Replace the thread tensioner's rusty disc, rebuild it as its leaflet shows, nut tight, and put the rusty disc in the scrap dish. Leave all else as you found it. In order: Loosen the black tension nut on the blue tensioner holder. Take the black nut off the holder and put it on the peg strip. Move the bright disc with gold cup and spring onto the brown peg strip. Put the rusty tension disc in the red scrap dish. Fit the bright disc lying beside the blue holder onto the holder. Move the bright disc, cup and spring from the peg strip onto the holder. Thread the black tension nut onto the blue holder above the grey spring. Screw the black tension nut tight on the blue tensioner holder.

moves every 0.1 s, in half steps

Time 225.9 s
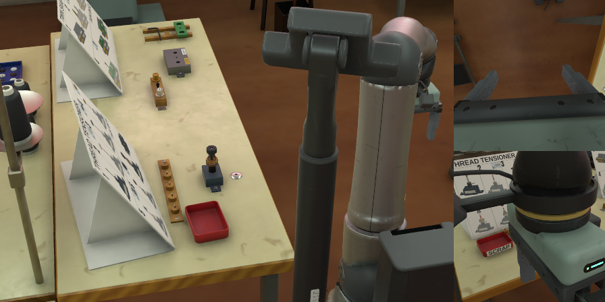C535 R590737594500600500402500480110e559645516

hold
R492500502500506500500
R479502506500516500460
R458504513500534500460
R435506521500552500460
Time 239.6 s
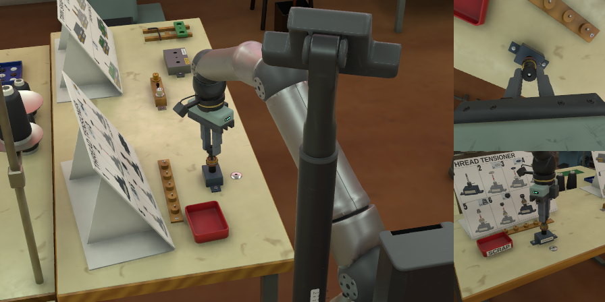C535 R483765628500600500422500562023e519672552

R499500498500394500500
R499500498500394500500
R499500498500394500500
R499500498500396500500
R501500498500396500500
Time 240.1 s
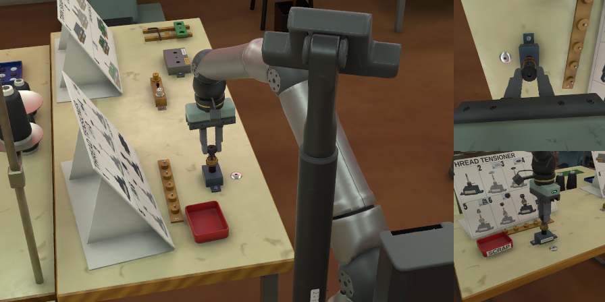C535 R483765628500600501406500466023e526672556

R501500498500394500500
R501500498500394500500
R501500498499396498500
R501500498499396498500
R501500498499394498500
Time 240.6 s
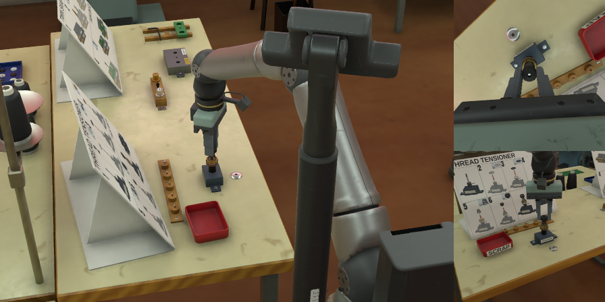C535 R483765628500600500480500402023e532673559

R501500498499394498500
R501500498500396500500
R501500498500396500500
R502500499499396498500
R502500499500396500500
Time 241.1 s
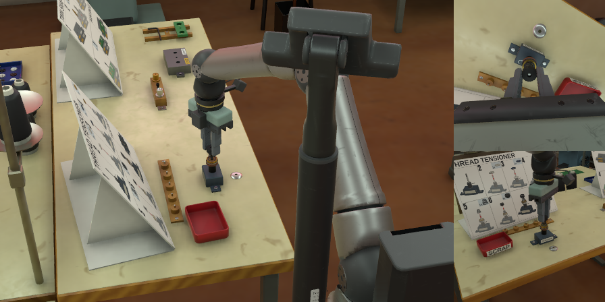C535 R483765628500600500573500432023e539675563

R502500499500394500500
R502500499499394498500
R502500499500396500500
R500500500500396500500
R500500500500396500500
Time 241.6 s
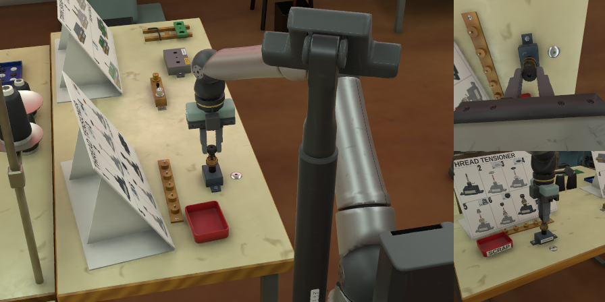C535 R483765628500600500596500527023e545679568

R500500500500406500500
R500500500500444500500
R500500500500482500500
hold
hold
R500500500500500500511
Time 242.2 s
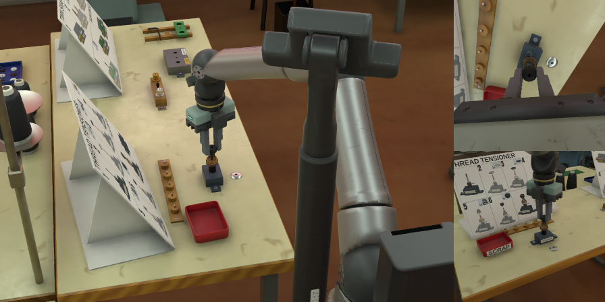C535 R483765628500600500581500558023e548681569

hold
hold
hold
R500500500500512500500
R500500500500550500500
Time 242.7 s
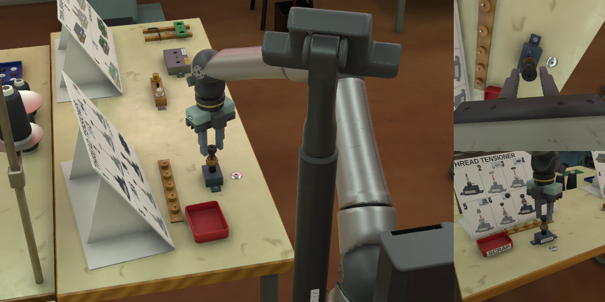C535 R483765628500600500583500555034e548681569

R499500498500588500500e485490491
R499500498500602500500
R500500500500604500500
R498500501500606500500
R500500500500606500500
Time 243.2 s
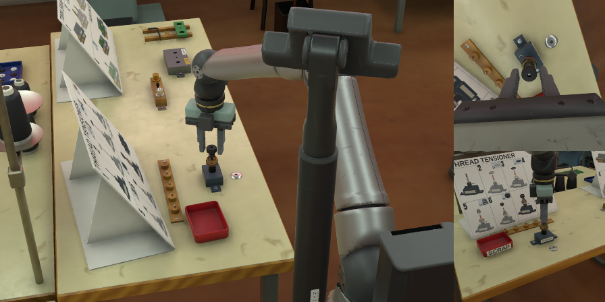C535 R483765628500600500594500465034e542677566

R502500499500604500500
R500500500500604500500
R500498500500606500500
R500500500500606500500
R500500500500604500500
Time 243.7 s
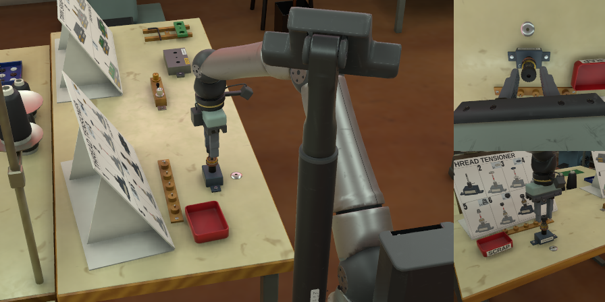C535 R484765628500600500519500402034e536674561

R500500500500604500500
R500500500500604500500
R500500500500604500500
R500500500500606500500
R500500500500604500500
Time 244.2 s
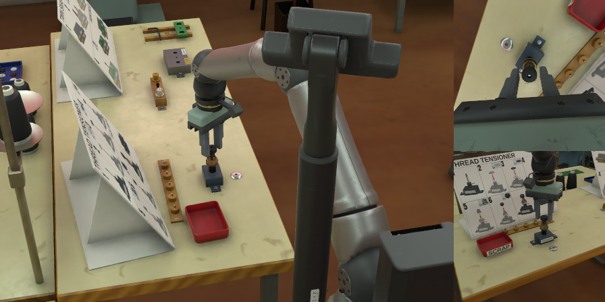C535 R484765628500600500426500432034e529672557

R500500500500604500500
R500498500500606500500
R500498500500606500500
R500500500500604500500
R500502500500604500500
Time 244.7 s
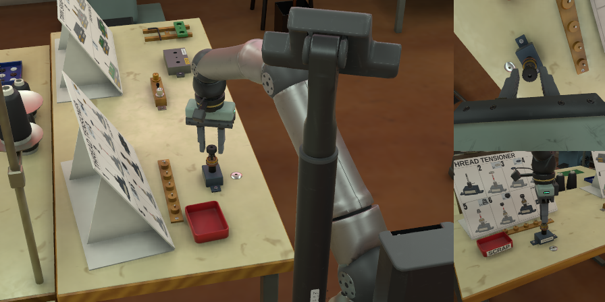C535 R483765628500600500404500527034e522672554

R500500500500604500500
R500500500500604500500
R500500500500606500500
R498500501500606500500
R500500500500604500500
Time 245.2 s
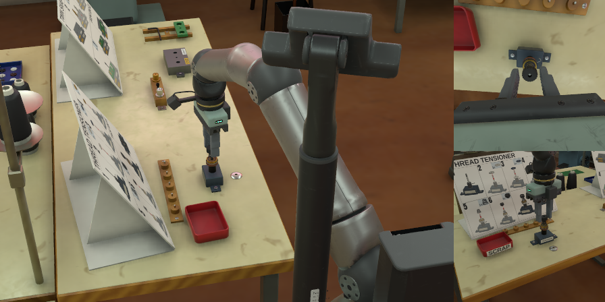C535 R483765628500600500473500596034e515673550

R500500500500604500500
R500500500500604500500
R500500500502604499500
R500500500502606499500
R500500500500606500500
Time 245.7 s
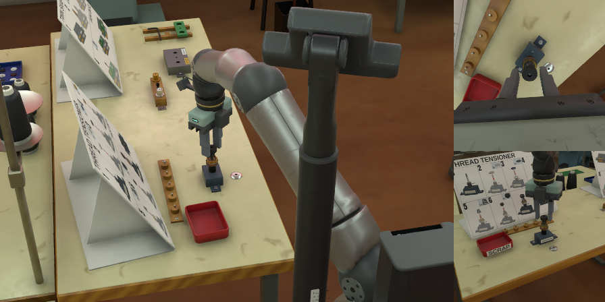C535 R483765628500600500568500573034e508675547

R500502500500594500500
R500500500500554500500
R500500500500516500500
R500500500500502500500
R500500500
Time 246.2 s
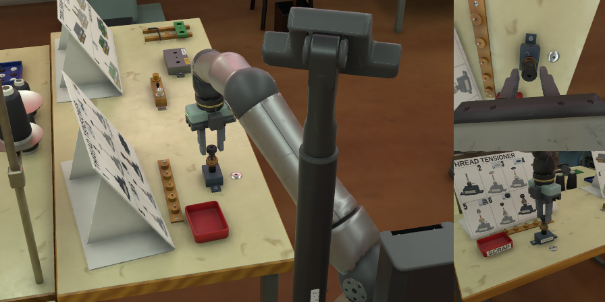C535 R483765628500600500593500537034e505676545

R500500500500500500466
hold
R500500500
hold
R500500500500488500500
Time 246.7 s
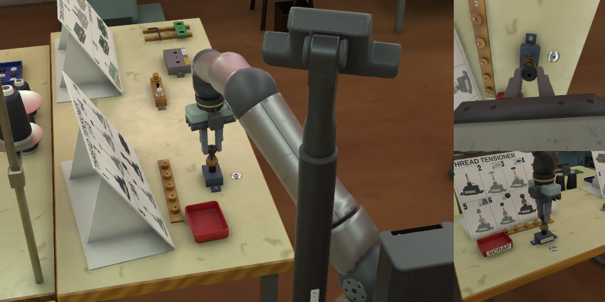C535 R483765628500600500593500538024e505676545

R500500500500450500500
R500500500500412500500
R500498500500398500500
R500498500500396500500
R500498500500394500500
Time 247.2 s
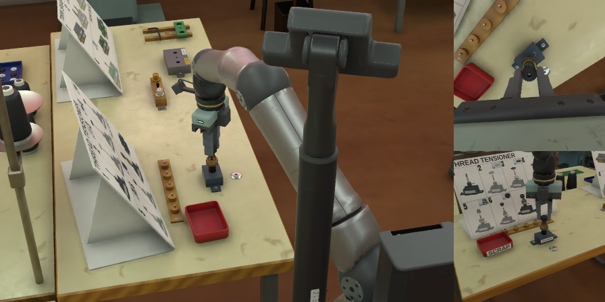C535 R484765628500600500531500595024e511674548

R500498500500394500500
R499496498500396500500
R499496498500396500500
R499496498500394500500
R499496498500394500500
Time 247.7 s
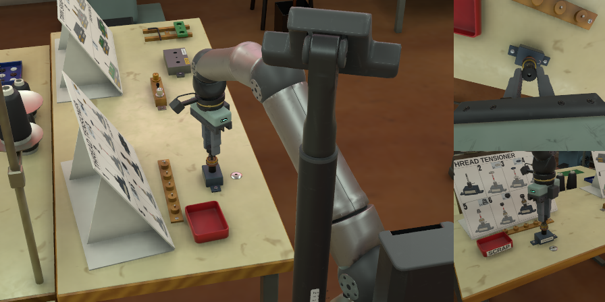C535 R484765628500600500435500576024e517673551

R499496498500396500500
R499496498500396500500
R499496498500394500500
R499496498500396500500
R501496498500396500500
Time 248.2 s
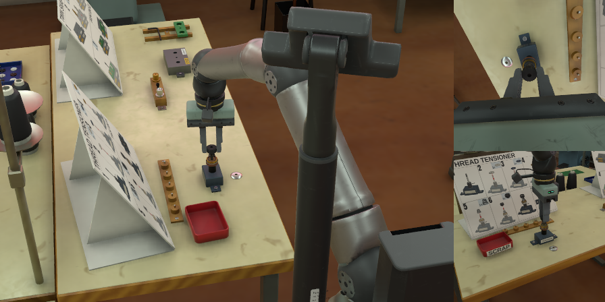C535 R483765628500600500401500485024e524672555

R501496498500394500500
R501496498500394500500
R501496498499396498500
R501496498499396498500
R501496498500396500500
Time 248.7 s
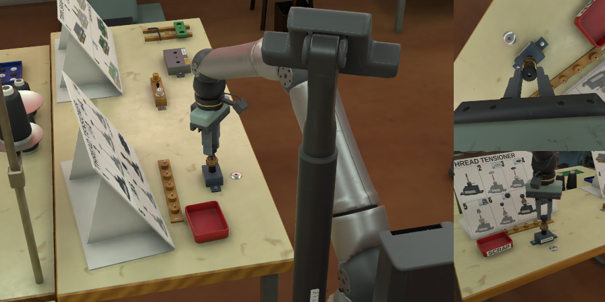C535 R483765628500600500461500408024e531673558

R501496498500396500500
R501496498499394498500
R501496498499394498500
R502496499500396500500
R502496499500396500500
